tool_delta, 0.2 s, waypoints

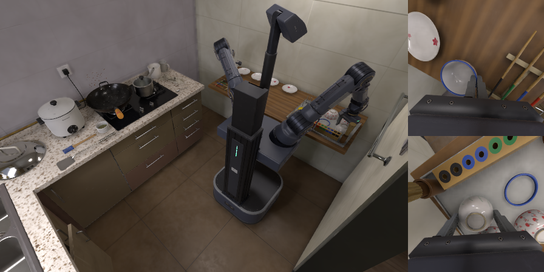R 876 1003 1017, 0 100 0, -36 0 93, 81. L 194 996 1696, 9 98 20, -39 22 -90, 3. Base. Camera 1782, -2 72 70, 100 3 0

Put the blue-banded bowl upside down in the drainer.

R500499487499500500513 L503492459500504500497 B500500500
